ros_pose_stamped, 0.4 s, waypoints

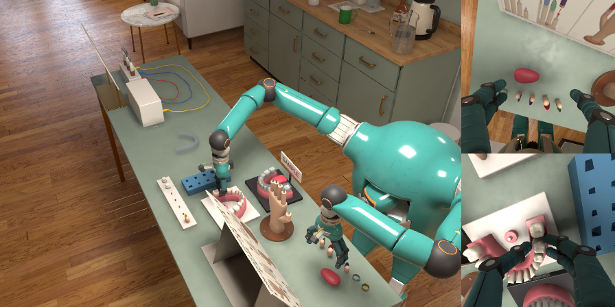R 418 -510 891, 0 0 -100, -56 -83 0, 20, tips 0 -18 146, 12 18 147, -12 19 147. L 430 -35 943, 1 -1 -100, -5 -100 1, 102, tips 0 61 146, 12 -59 147, -12 -58 147. Base. Camera 1205 395 2039, -53 -57 -63, -71 70 -4
right_pose: {position: {x: 0.4176, y: -0.5097, z: 0.8906}, orientation: {x: 0.956, y: -0.295, z: 0.003, w: 0.002}}
right_gripper: {position: 0.0198}
right_thumb: {thumb_x: 0.0000, thumb_y: -0.0184, thumb_z: 0.1460}
right_index: {index_x: 0.0115, index_y: 0.0177, index_z: 0.1467}
right_middle: {middle_x: -0.0115, middle_y: 0.0192, middle_z: 0.1465}
left_pose: {position: {x: 0.4296, y: -0.0351, z: 0.9429}, orientation: {x: 1.000, y: -0.026, z: 0.003, w: 0.004}}
left_gripper: {position: 0.1021}
left_thumb: {thumb_x: 0.0000, thumb_y: 0.0608, thumb_z: 0.1460}
left_index: {index_x: 0.0115, index_y: -0.0586, index_z: 0.1470}
left_middle: {middle_x: -0.0115, middle_y: -0.0582, middle_z: 0.1470}
base: {forward: 0.0000, left: 0.0000, turn_left: 0.000}

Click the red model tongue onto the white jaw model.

right_pose: {position: {x: 0.4105, y: -0.5098, z: 0.9306}, orientation: {x: 0.957, y: -0.291, z: 0.003, w: 0.002}}
right_gripper: {position: 0.0255}
right_thumb: {thumb_x: 0.0000, thumb_y: -0.0216, thumb_z: 0.1460}
right_index: {index_x: 0.0115, index_y: 0.0195, index_z: 0.1467}
right_middle: {middle_x: -0.0115, middle_y: 0.0210, middle_z: 0.1465}
left_pose: {position: {x: 0.4281, y: -0.0054, z: 0.8869}, orientation: {x: 0.999, y: -0.038, z: 0.002, w: 0.001}}
left_gripper: {position: 0.0827}
left_thumb: {thumb_x: 0.0000, thumb_y: 0.0504, thumb_z: 0.1460}
left_index: {index_x: 0.0115, index_y: -0.0480, index_z: 0.1470}
left_middle: {middle_x: -0.0115, middle_y: -0.0482, middle_z: 0.1470}
